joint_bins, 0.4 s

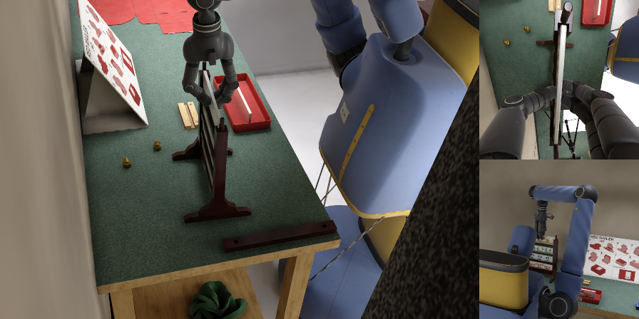R joints 153 5 -117 92 -71 67 -7, 605 113 288, -9 0 -100, -100 3 9, 2, tips 0 -14 176, 15 10 177, -15 10 177. Torso joints 321. Base. Camera 830 1099 1010, -22 -71 -67, -97 24 6

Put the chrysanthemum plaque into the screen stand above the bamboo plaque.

124 130 131 132 130 123 133 0 128 128 128 128 128 128 128 128 128 128 128 128 128
